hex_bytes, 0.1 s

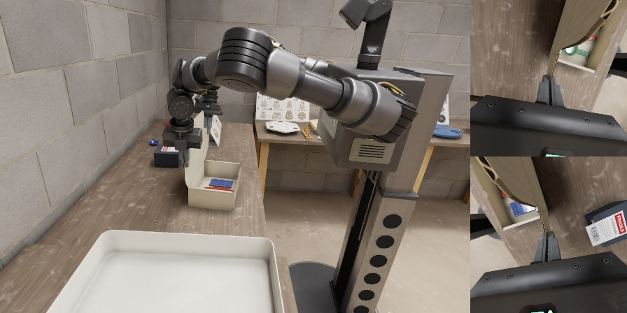R -99 383 1112, -4 98 -20, -98 0 22, 2. L -141 383 794, 1 98 21, 100 0 -4, 2. Base. Camera 581, 2 41 91, 100 -5 0

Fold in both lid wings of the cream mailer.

8057AB8057A17FC9B2FF880885680285C7F764BFFF800800800
